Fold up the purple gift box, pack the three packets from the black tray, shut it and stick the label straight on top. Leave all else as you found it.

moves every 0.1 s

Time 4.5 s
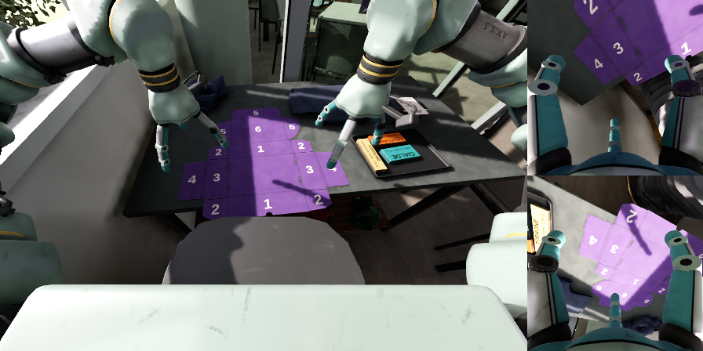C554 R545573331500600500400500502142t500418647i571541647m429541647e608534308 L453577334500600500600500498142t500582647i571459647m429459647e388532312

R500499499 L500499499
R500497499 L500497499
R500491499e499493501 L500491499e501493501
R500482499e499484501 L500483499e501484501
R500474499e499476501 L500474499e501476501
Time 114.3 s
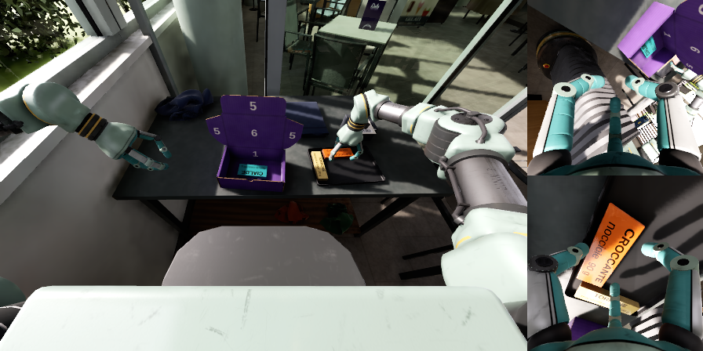C554 R583641383500600501505501400085t500450646i544525647m456525647e597560317 L423599339557582504529475592035t500525647i522487646m478487647e358542273

R501500494
R501500491t500498500
R501501488
R502501486
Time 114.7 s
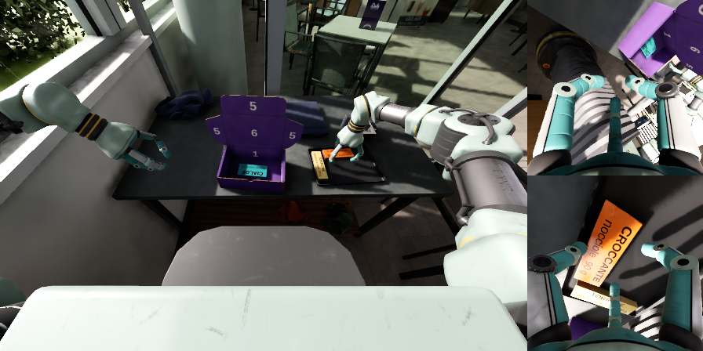C554 R583642380500600501505501400087t500447646i544525647m456525647e599559315 L423599338557582504529475592035t500525647i522487646m478487647e358542273

R502498488t500502500
R501495492
R501494499
R500495504t500502500
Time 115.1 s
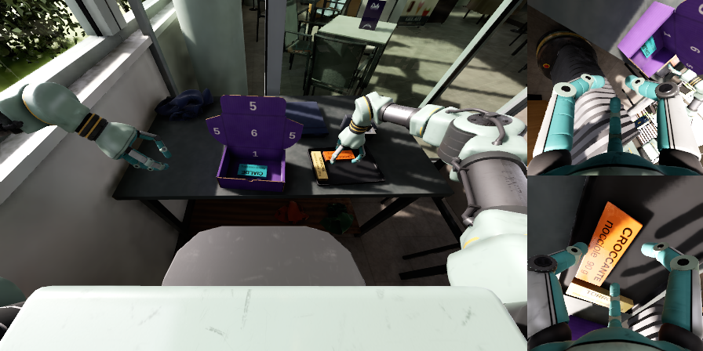C554 R583641379500600500505500400086t500449646i544525647m456525647e602558314 L423599338557582504529475592035t500525647i522487646m478487647e358542273

R500496505t500501500
hold
R500498500
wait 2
R500499500t500501500i499500500m501500500
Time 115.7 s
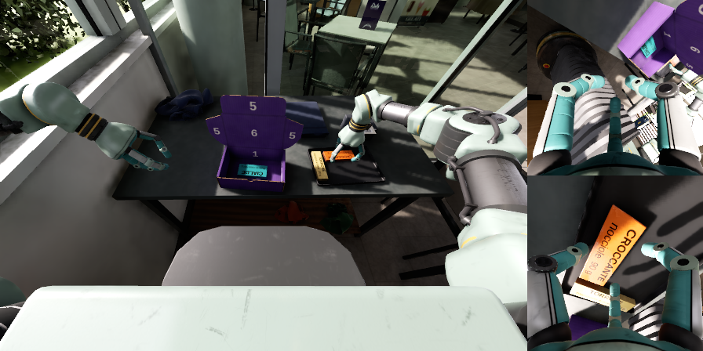C554 R583640380500600500505500400085t500449646i544525647m456525647e600558315 L423599338557582504529475592035t500525647i522487646m478487647e358542273

R500501501
R501505501500501500500
R501509499
R501508499
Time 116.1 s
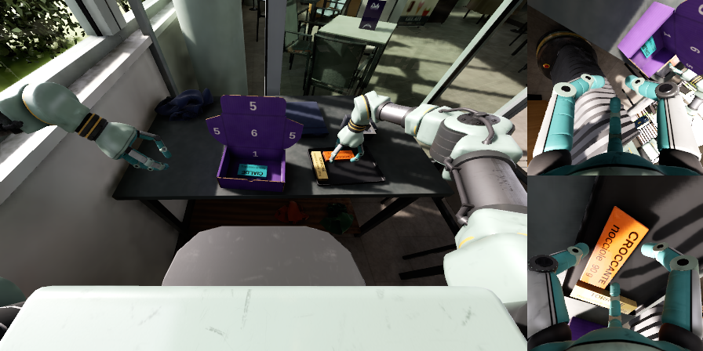C554 R583642381500600500505500400084t500450646i543525647m457525647e599559315 L423599338557582504529475592035t500525647i522487646m478487647e358542273

R501505498t500504500i496498500m503498500
R500502498t500505500m504498500
Rt500505500i496497500m504498500
Rt500505500i496497500m504497500
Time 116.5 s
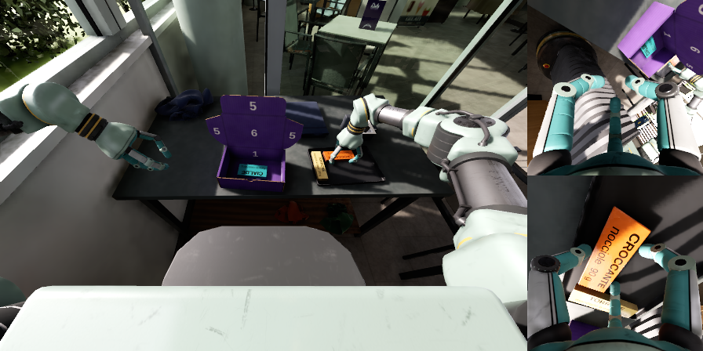C554 R583644381500600500504500400076t500455646i540523647m460523647e598561315 L423599338557582504529475592035t500525647i522487646m478487647e358542273

Rt500505500i496497500m504497500
Rt500505500i496498500m504497500
Rt500499500i495498500m505497500
R501499499t500499500i500500499
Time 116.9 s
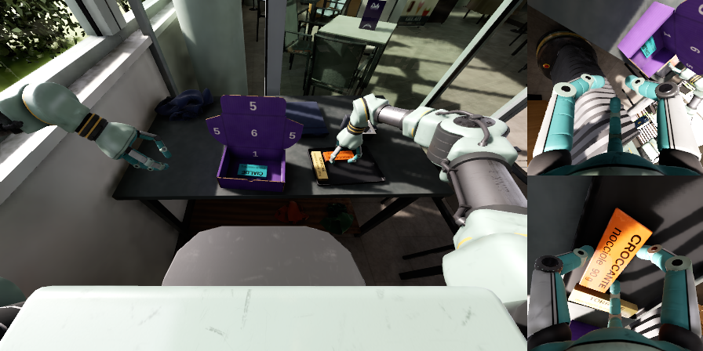C554 R583644381500600500504500400069t500458647i536521647m463521647e599561315 L423599338557582504529475592035t500525647i522487646m478487647e358542273

Ri501500500m505497500
Rt500502500i499499500m501499500
Rt500506499i493496499m505496498
Rt500510498i488493497m510494497
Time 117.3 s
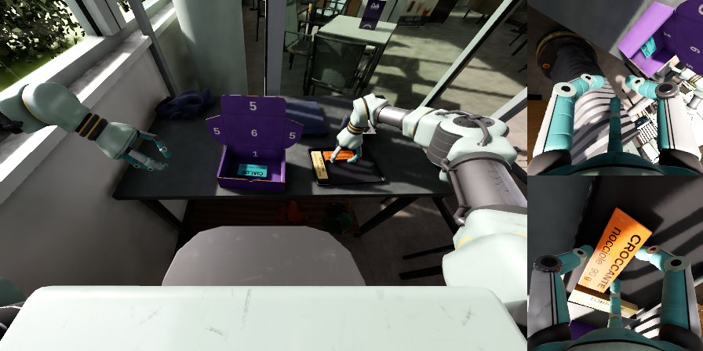C554 R583644381500600500504500400064t500457647i533520646m467520646e598561316 L423599338557582504529475592035t500525647i522487646m478487647e358542273

Rt500512498i488492497m512492497
Ri492492498m509493498
Rt500514497i494492498m507491497
Rt500513498m505491498
Rt500512498i496491499m504491498
hold
R500497498i496490498m504490498
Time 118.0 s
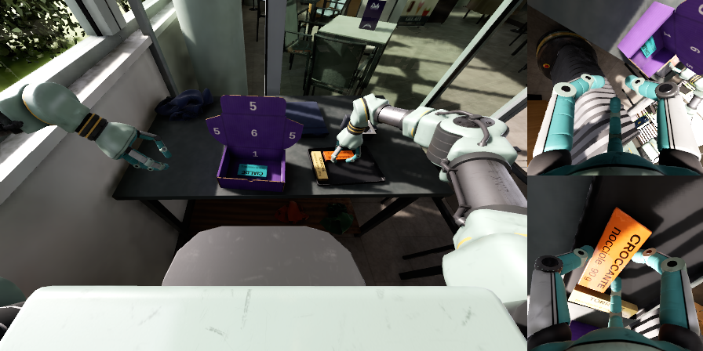C554 R583644381500600500504500400057t500458647i528519646m472518646e598561316 L423599338557582504529475592035t500525647i522487646m478487647e358542273

R500491498
R500482499
R501466499t500513497i497491498m503490498
R501452499
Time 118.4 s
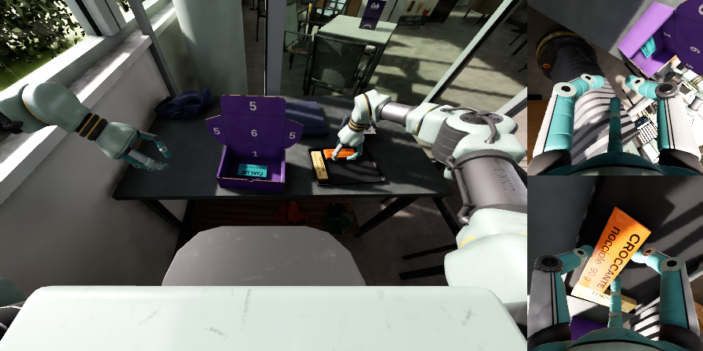C554 R583639381500600500504500400057t500457647i528518646m472518646e600557315 L423599338557582504529475592035t500525647i522487646m478487647e358542273

R500443498
R500446498i498491498m502491498
R500463498
Ri499490498
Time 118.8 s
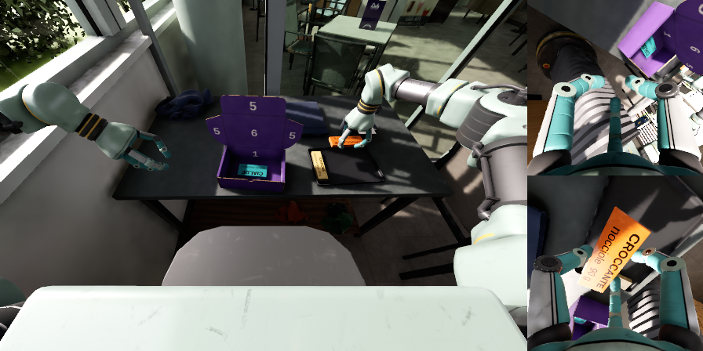C554 R583621381500600500504500400057t500457647i528517645m471517646e603546314 L423599338557582504529475592035t500525647i522487646m478487647e358542273

hold
hold
hold
R476497482500501500500i491495497m508495497
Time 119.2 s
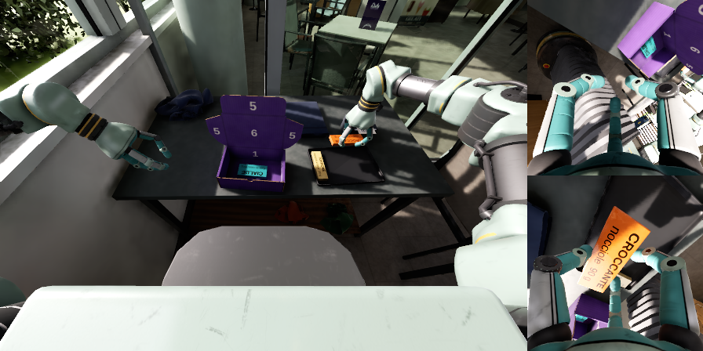C554 R583620381500600500504500400057t500456647i529517645m472517645e602546314 L423599338557582504529475592035t500525647i522487646m478487647e358542273

R452495465500503500500
R432493452501505500500
R428493450501506500500i495493498m506493498
R425494455500505501500
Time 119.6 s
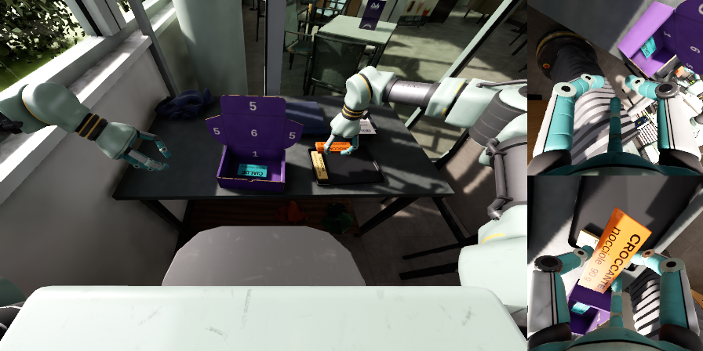C554 R563619367501600501500501400054t500458646i525519645m474519645e605544312 L423599338557582504529475592035t500525647i522487646m478487647e358542273

R423496463499504501500
R420499475499504501500
R417501485500504500500i496491498m505492498
R415503495500504500500
